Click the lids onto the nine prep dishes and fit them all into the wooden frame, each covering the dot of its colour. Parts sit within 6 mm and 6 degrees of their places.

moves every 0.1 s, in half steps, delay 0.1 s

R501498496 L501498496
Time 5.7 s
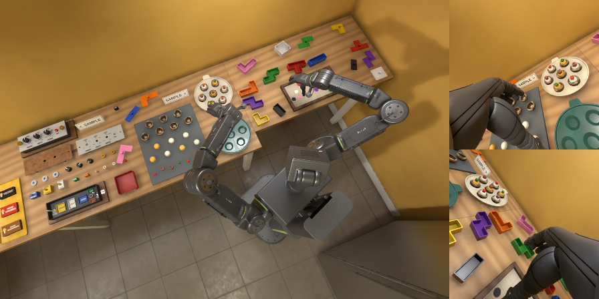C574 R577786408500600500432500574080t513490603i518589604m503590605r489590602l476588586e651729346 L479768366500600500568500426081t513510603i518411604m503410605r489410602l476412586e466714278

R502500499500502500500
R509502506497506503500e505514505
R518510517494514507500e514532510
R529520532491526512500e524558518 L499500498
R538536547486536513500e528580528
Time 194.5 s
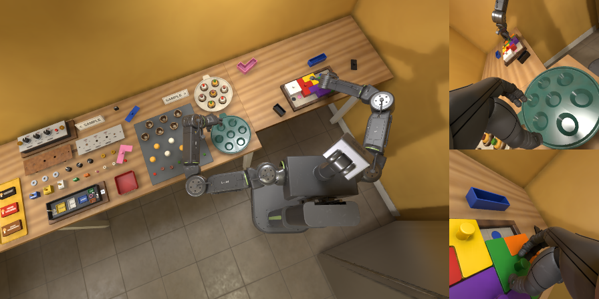C574 R633827442514599506559486580031t515518603i519561606m504562606r493527556l484528553e660757368 L470805365500600500414500449053t513493605i518427606m503427605r493472556l484472552e455772282

Rt491512500
Rt493511499
Rt498507498
Rt505499498
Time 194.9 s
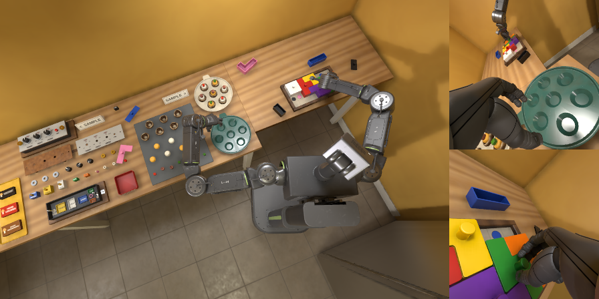C574 R633827442514599506559487580017t506529604i519560606m504559606r493527556l484528553e660757368 L470805365500600500414500449053t513493605i518427606m503427605r493472556l484472552e455772282

Rt509492498
Rt511488498
Rt504492501i499500500
R502492499500500502500t499496501m500500499
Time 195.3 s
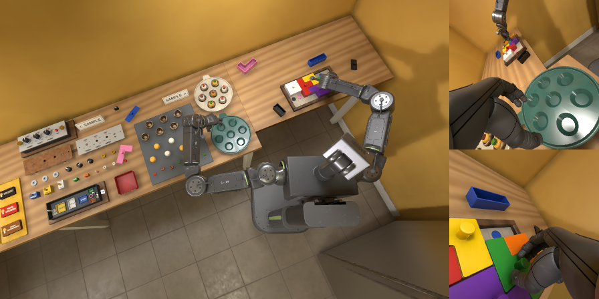C574 R633828442515599506559486580025t516522602i519560606m504559606r493527556l484528553e661757368 L470805365500600500414500449053t513493605i518427606m503427605r493472556l484472552e455772282

R502480499499500506500t496499502i499500499
R504462499495500511500t495500502
R504444499494500515500t498500501
R504432499494500517500m500501500
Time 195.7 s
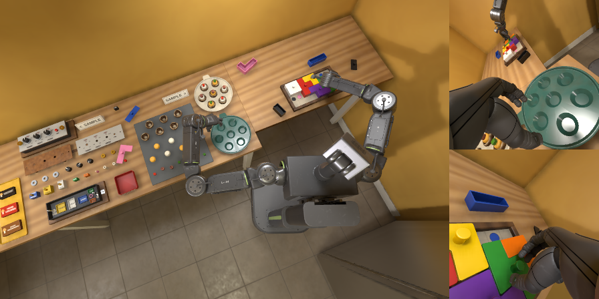C574 R633824442511599504559490580027t512520604i518559605m504559605r493527556l484528553e662756368 L470805365500600500414500449053t513493605i518427606m503427605r493472556l484472552e455772282

R504430499494500517500t501500500e518468486
R502444499494500515500
R502458499495500511500
R502478499
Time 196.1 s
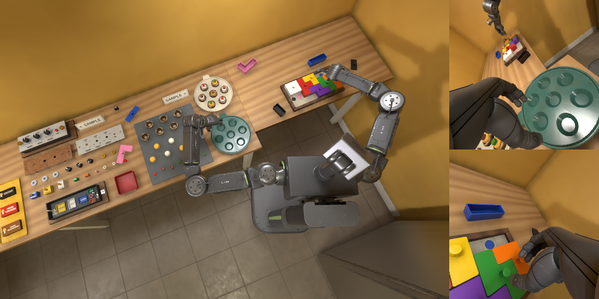C574 R633813442501600501560499580027t512520605i518560605m504560605r493527556l484528553e666750365 L470805364500600500414500449053t513493605i518427606m503427605r493472556l484472552e455772282

hold
hold
hold
B501502502
B502506507
